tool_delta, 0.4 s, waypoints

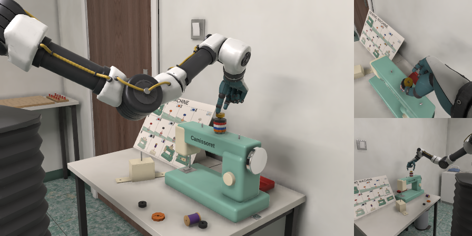R 151 239 1091, -26 95 15, 48 -1 88, 33, tips 15 14 124, 15 80 126, 6 44 74, -10 40 66, -22 39 59. Base. Camera 559, 0 24 97, 100 -1 0

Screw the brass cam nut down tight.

R500507494508466457499t500500500i500500500m500500500l500500500 B500500500
